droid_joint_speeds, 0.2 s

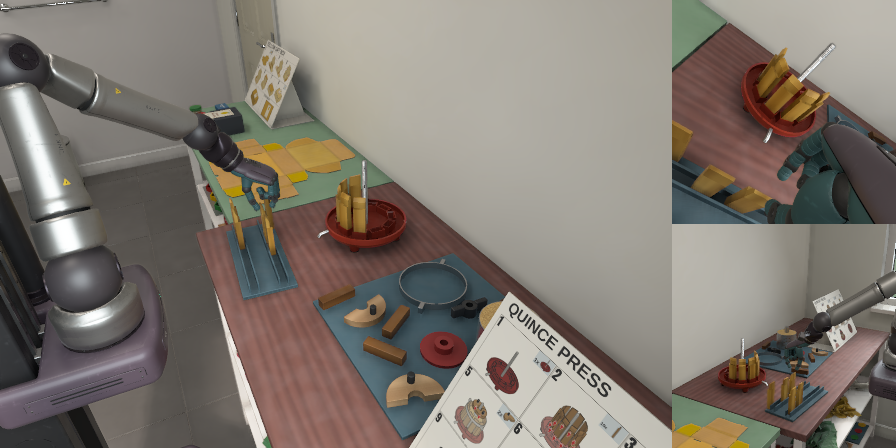R joints -96 28 -60 113 -8 27 58, 429 268 154, 0 0 -100, 99 -13 0, 11, tips 15 29 124, 15 66 125, 6 44 74, -10 40 66, -22 39 59. Torso joints 655. Base. Camera 222 -763 736, 30 79 -53, 92 -38 -5

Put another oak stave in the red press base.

[0.18, 0.23, 0.20, 0.07, 0.12, -0.27, 0.04, 0.94, -0.004, -0.004, -0.001, -0.005, 0.005, 0.005, 0.000, 0.000, 0.010, 0.000, 0.000, 0.000, 0.000, 0.000, 0.000, 0.000, 0.000, 0.000, 0.00]
